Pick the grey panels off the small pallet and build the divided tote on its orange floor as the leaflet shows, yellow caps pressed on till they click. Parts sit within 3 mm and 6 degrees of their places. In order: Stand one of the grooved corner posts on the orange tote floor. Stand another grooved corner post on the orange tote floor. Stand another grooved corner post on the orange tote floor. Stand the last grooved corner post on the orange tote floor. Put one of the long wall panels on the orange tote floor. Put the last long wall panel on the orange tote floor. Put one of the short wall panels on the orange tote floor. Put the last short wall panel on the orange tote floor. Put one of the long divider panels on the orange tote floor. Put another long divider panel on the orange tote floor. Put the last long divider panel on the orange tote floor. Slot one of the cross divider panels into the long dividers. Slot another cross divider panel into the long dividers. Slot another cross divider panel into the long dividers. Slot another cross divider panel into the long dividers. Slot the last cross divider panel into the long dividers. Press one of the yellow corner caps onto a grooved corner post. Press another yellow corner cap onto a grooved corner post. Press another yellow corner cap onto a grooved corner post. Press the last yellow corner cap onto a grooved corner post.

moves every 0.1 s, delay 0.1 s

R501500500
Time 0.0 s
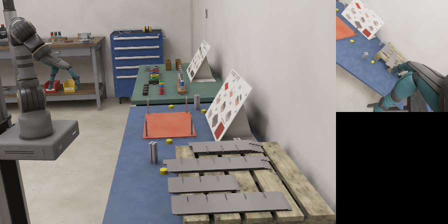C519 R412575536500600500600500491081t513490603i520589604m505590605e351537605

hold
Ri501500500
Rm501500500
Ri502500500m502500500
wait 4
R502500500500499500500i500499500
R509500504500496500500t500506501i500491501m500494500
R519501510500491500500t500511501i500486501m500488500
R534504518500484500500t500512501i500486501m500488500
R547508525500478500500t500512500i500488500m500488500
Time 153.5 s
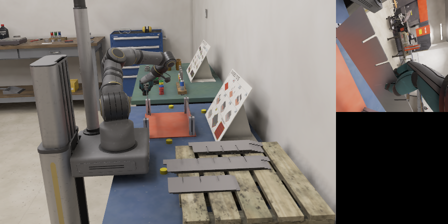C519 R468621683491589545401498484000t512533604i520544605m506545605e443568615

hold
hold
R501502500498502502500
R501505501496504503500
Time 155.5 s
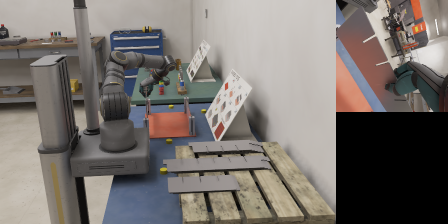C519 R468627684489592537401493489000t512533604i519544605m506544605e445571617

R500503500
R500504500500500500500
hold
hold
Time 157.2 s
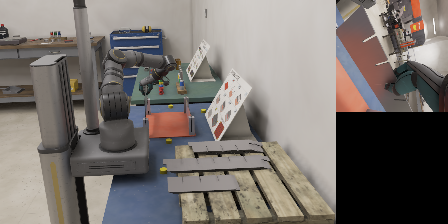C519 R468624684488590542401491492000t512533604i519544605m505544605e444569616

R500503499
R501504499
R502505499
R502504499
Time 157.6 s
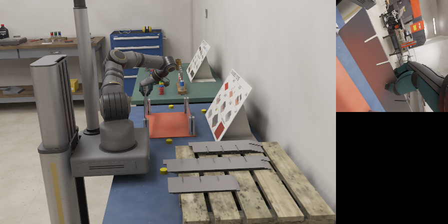C519 R468626684488591541401491492000t512533604i520545605m505544605e444570616

R501505499
R500505500
hold
hold
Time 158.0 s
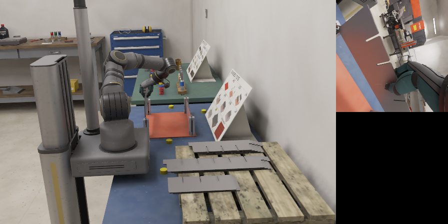C519 R468628684488591541401491492000t512534604i520545605m505544605e444571617

hold
hold
R501495498501500500500
R501491498502500500500
R501488497504499500500
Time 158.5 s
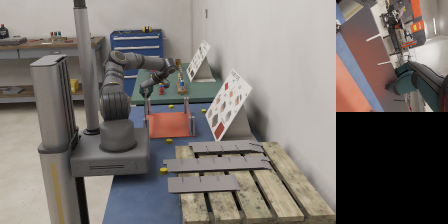C519 R468627684488590541401491492000t512534604i520545605m505544605e444571617

R501488497505499500500
hold
R501494499503499500500
R501497499
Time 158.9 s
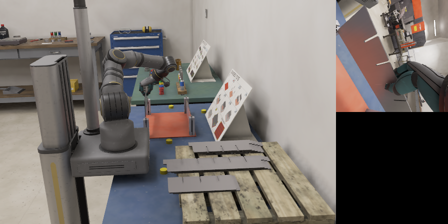C519 R468624684488588545401491491000t512534604i520545605m505544605e443569616

hold
R501499499500500500500
hold
R501501499499500500500
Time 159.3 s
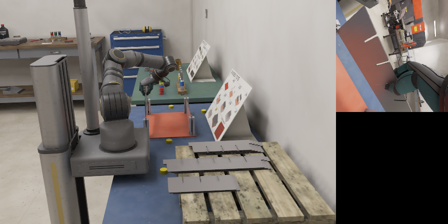C519 R468624684488588545401492490000t512534604i520545605m505544605e443569616

R501504499497500500500
R501507500496500500500
R501508500495500500500
R500509501495500499500
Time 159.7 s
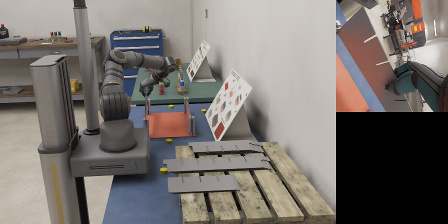C519 R468626684488590543401491490000t512534604i520545605m505544605e444570616

R500509500494500499500
R500508501495500500500
R501506500496500500500
R501504500497499500500
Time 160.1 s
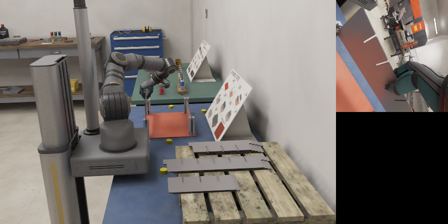C519 R468629684489592537401491491000t512534604i520545605m505544605e445573618

R499502500
R499502500498499500500
R499503499
R501503499
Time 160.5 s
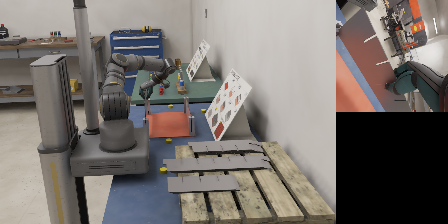C519 R468631685488593534401491490000t512534604i520545605m505544605e445574619

R502504499499500500500
R502504500498500500500
R502505500
R501503500
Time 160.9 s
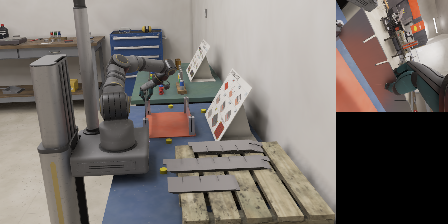C519 R468633685488594532401491490000t512534604i520545605m505544605e446576619

R501502500
hold
hold
hold
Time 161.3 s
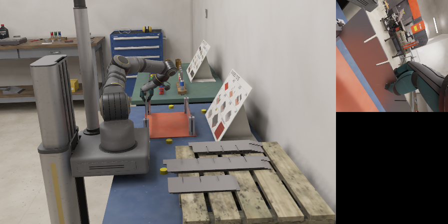C519 R468634685488594532401491490000t512534604i520545605m505544605e446576620

R500505499
R500513499
R500520499
R501524499
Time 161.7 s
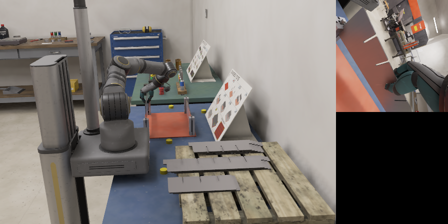C519 R468637685488594532401491490000t512534604i520545605m505544605e446578620

R501525498
R501526498
R501524499e503509503
R501523499
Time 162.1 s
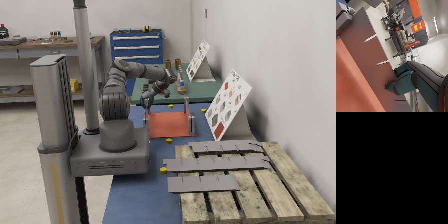C519 R468646685488594532401491490000t512534604i520545605m505544605e447582621

R501517499
R501512499t501509497i499496499m500495497
R500506499t500503499i500499499m500498499
Rt500499500i500501500m500501500
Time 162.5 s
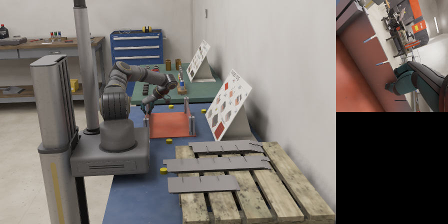C519 R468651685488594532401491490000t512533604i520545605m505545605e447584622

Rt500499500m500501500
Rt500498500i500502500m500502500
Rt500498500i500503500m500503500
Rt500494500i500506500m500507500
Rt500493500i500507500m500508500
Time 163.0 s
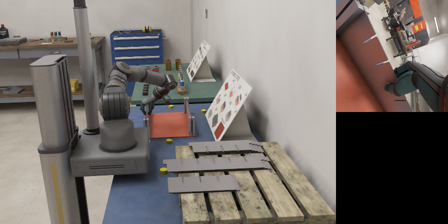C519 R468651685488594532401491490005t512530604i520548605m505548605e447584622

Rm500506500
hold
hold
hold
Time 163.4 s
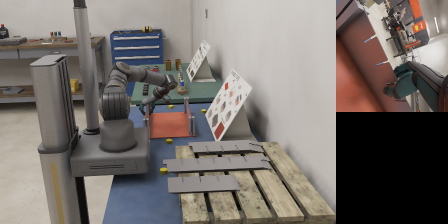C519 R468651685488594532401491490017t512524604i520554605m505555605e447584622

Rt501500500
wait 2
R501490499
R501479499
R502466496503495498500
R504459492506489496500
